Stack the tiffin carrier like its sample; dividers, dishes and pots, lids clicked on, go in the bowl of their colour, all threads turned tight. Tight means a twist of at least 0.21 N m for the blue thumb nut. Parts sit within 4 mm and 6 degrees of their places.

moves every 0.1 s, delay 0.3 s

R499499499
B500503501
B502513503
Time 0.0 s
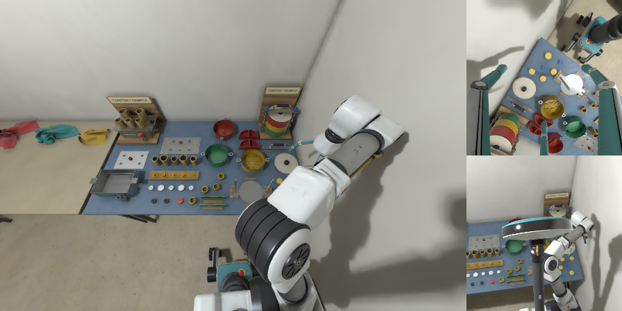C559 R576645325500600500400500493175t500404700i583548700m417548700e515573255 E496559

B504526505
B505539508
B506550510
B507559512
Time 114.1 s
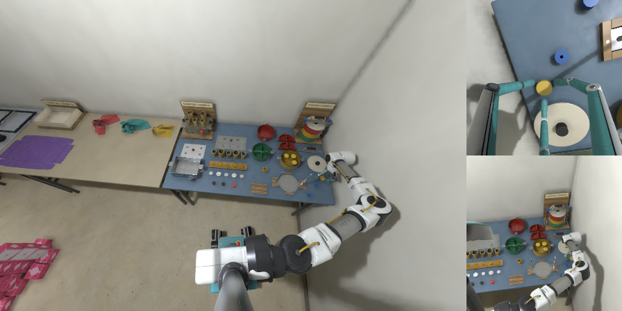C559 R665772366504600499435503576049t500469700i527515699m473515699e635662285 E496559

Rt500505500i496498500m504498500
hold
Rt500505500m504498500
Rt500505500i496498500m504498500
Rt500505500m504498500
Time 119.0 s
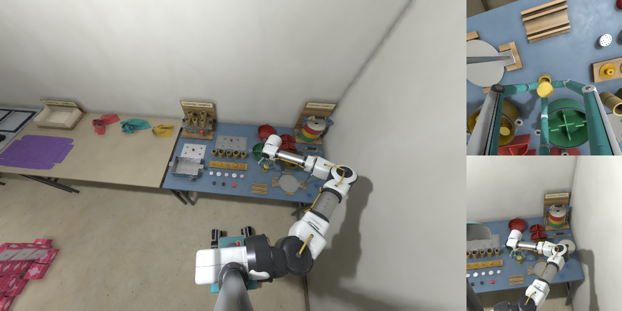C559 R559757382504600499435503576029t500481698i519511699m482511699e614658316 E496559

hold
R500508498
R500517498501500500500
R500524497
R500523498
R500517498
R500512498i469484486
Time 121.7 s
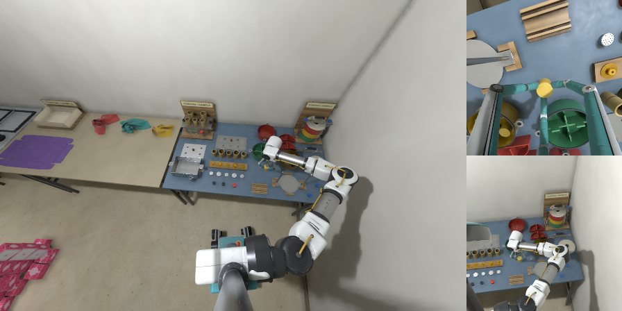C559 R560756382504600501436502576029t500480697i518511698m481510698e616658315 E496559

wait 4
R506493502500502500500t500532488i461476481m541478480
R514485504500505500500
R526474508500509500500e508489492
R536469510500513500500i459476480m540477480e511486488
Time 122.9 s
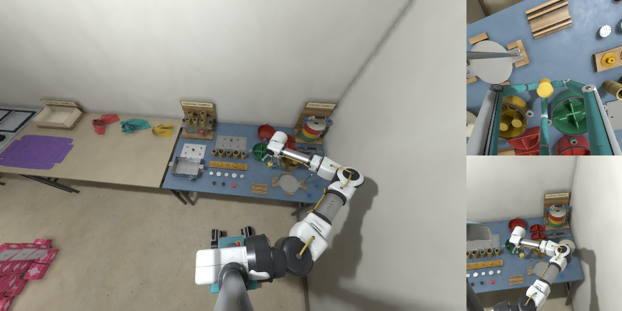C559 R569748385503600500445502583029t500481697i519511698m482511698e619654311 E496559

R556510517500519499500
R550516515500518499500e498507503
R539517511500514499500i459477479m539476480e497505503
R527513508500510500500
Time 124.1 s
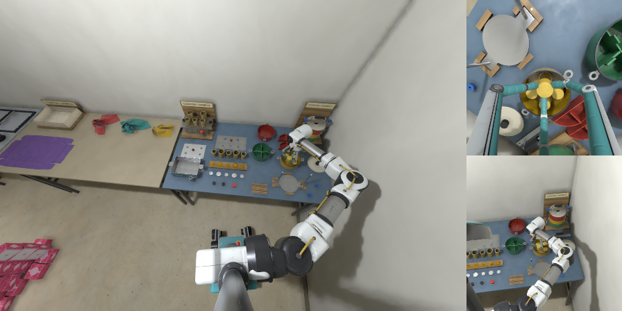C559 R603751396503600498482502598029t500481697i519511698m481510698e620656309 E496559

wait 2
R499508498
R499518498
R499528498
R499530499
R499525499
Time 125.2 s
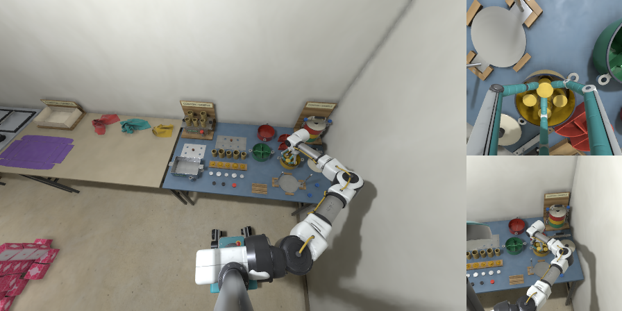C559 R603762396503600498482503598029t500481697i519511698m481510698e619661311 E496559

hold
hold
R499500499500501500500
hold
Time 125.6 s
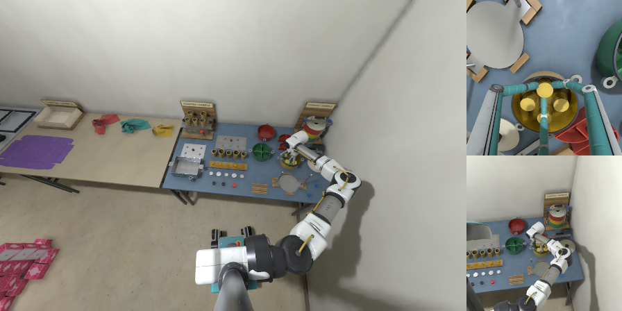C559 R603765396503600498482502598029t500481697i518512698m481510698e619662311 E496559

hold
Rt500524492i469481486m532483486
Rt500508498i489493497m511494497
R499498499t500499500i501500500m499500500
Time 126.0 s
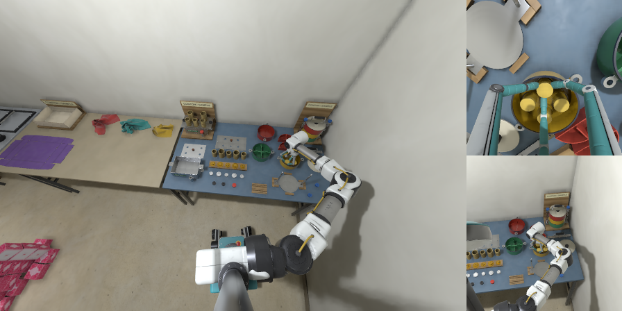C559 R603765396502600498483502598029t500481697i518512698m481510698e619662311 E496559

Rt500499500i501501500m499500500
Rt500499500i502501500m499500500
Rt500499500i502501500m499501500
Rt500499499m499501499
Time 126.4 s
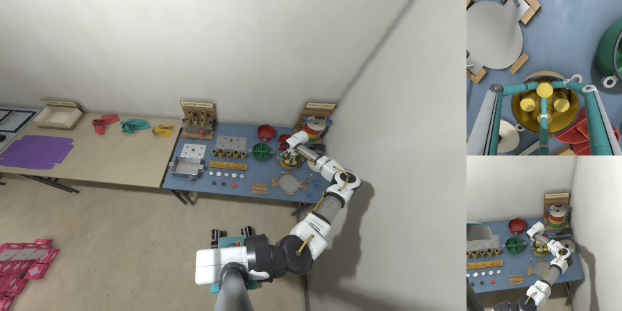C559 R603765396502600498483502598032t500479698i519512698m479511699e619662311 E496559

Ri502501500
Rt500499500i503501500
R499496499
R500494499
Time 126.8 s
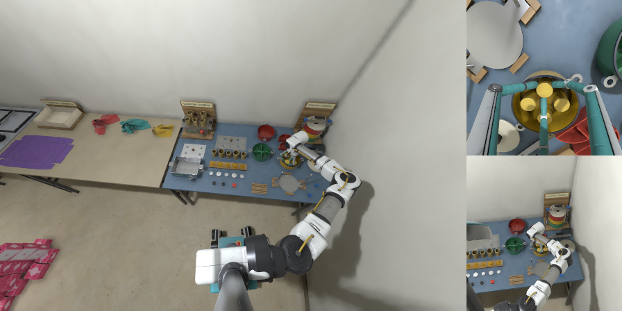C559 R603765396503600498483502598035t500477697i520513698m478512698e618662311 E496559

R500490499i503501501
R500488499
R499486499t500498501m499501501
R499485499t500497501
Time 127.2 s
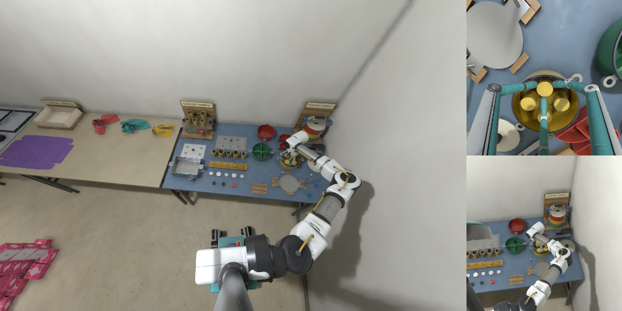C559 R603764396503600498483502598037t500476698i522514698m477512698e619662311 E496559

R499486499t500497501m499502501e500494500
R499488499t500498501
R499492499i501500501
Rt500499500m499500500
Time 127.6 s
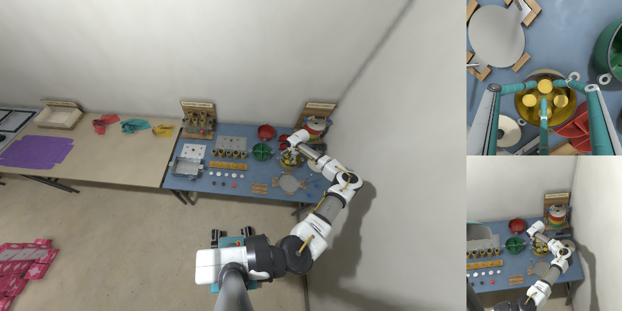C559 R603760396503600498483502598041t500474699i524514699m476513699e619660310 E496559

R499497498
hold
hold
hold
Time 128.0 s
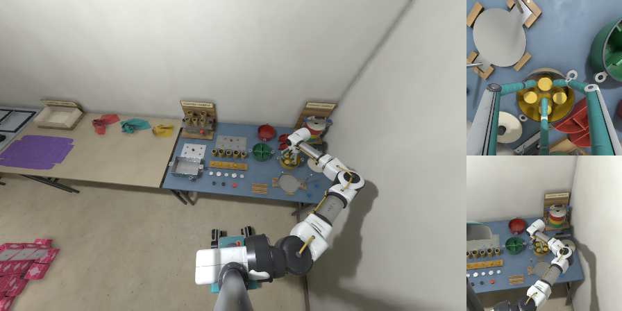C559 R603758396503600498483502598043t500472699i525514700m476514699e620659310 E496559

hold
R497497499t500494500i505503499m495503500
R496494500t500488500i510506499m490506500
R493490502t500484500i514508500m486508500
R491488503500501500500t500484500i515508500m485509500
R488486504500502500500t500484500i515508500m485509500
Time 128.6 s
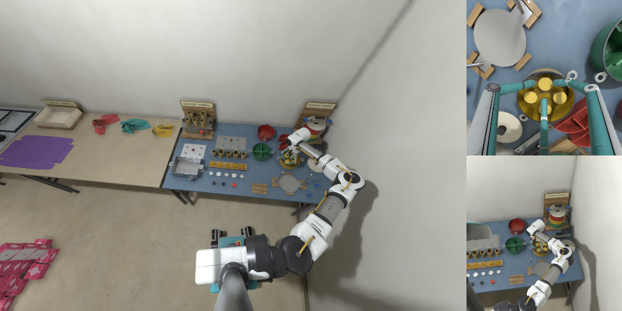C559 R603758396503600498483502598051t500468699i527516699m473516699e620659310 E496559

R485485506t500484500i515508500m485509500
R482484508501503500500t500483500i515509500m485509500
R479484509501503501500t500483500i514509500m485508500
R476487510500504501500t500484500i514509500m486508500
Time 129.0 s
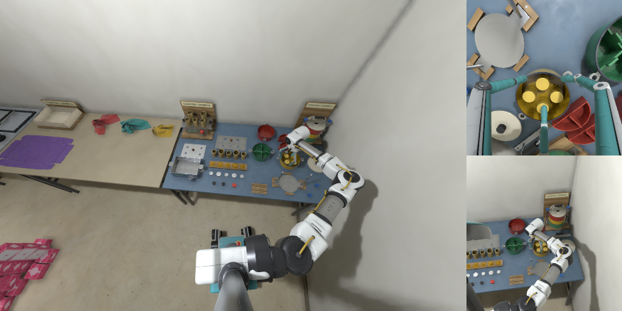C559 R600754398503600498484502599095t500446699i547527699m453527700e618657312 E496559

R474490511500504501500t500484500i514508500m486508500
R474493511500504500500t500484500i515508500m486509500e484497515
R473496511501504500500t500486500i513507500m488507500
R474497511501504500500i507504500
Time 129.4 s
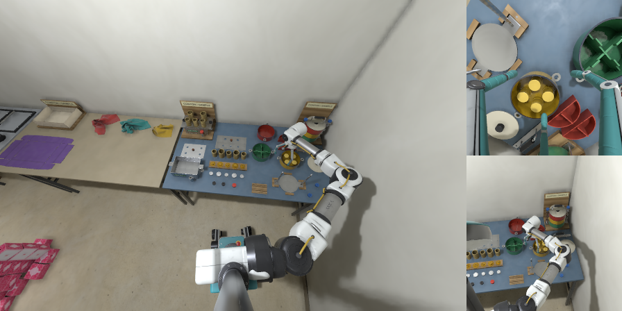C559 R593750401502600499488502599140t500423699i566538700m434538700e615656316 E496559

R473498512501504500500
R473498512500504500500
R473498512500504500500
R472498511500504501500
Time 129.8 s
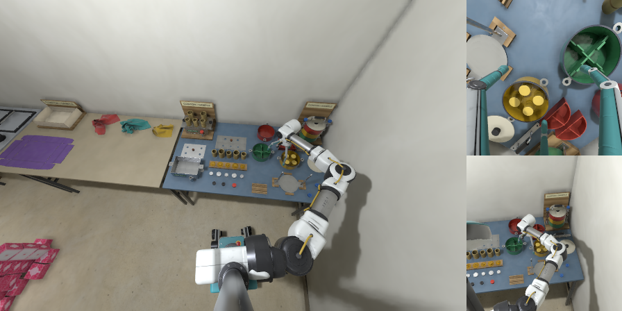C559 R584749406502600499492501600174t500406699i581547700m419546700e609656321 E496559

R473499512501504501500
R473499512501504501500
R473499512501504500500
R473499511501504500500e477500516
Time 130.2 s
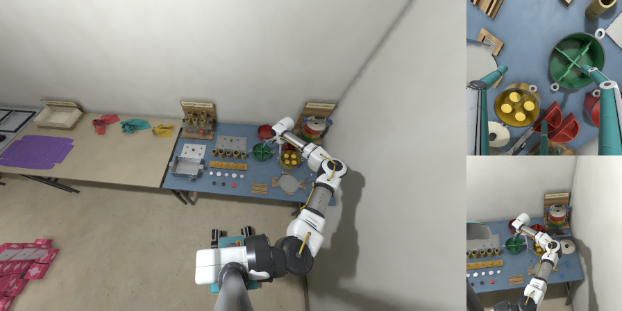C559 R575749410501600499497501600174t500406699i581547700m419547700e603657325 E496559

R474500511501504500500
R475503511
R477507510500503501500
R480511508500503501500
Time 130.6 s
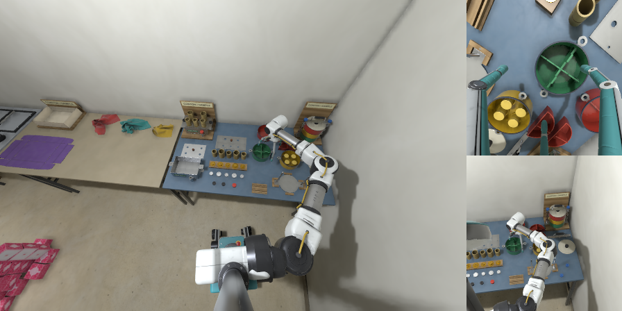C559 R566749414501600499502501600174t500406699i581547700m419546700e596657330 E496559

R484512506
R487511504501502500500
R491510503
R492507502
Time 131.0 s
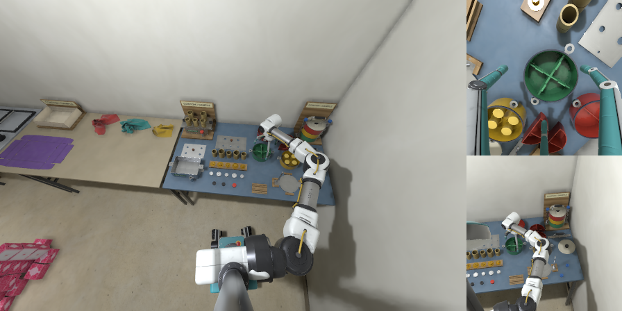C559 R559752418500600499506501600174t500406699i581547700m419546700e589659333 E496559

R495505501500501500500
R497502500
hold
hold
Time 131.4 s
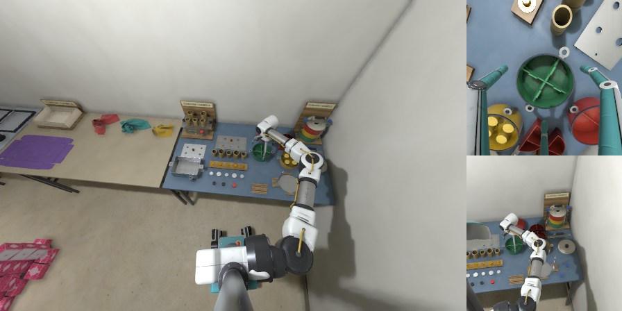C559 R556756419500600500507500600174t500406699i581547700m419546700e587661335 E496559

hold
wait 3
R499505498
R499511498501500499500
R499518498
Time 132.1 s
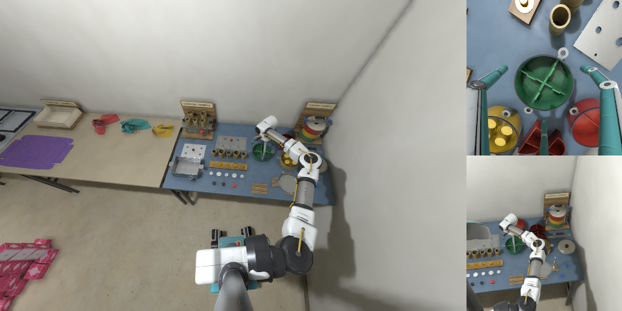C559 R555756420499600500508500600174t500406699i581547700m419546700e586662335 E496559

R499520499
R499519499
R499516499
R499509499
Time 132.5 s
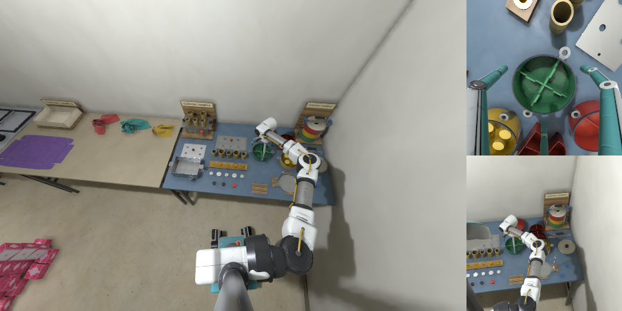C559 R555761420500600500508500600174t500406699i581547700m419546700e585664335 E496559

hold
R499500498
hold
hold
